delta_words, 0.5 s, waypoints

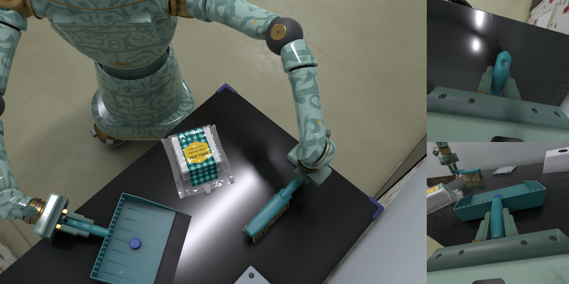R -324 1049 298, 94 25 -24, -25 0 -97, 22. L 266 1048 449, 8 99 10, 71 2 -70, 22. Camera 1097, 1 88 47, 100 -1 0

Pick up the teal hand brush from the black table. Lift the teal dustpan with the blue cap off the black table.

R right 1 up 50 away 1 tipnear 2 tipright 7 close 22 L up 42 away 1 tipnear 1 tipleft 1 close 22
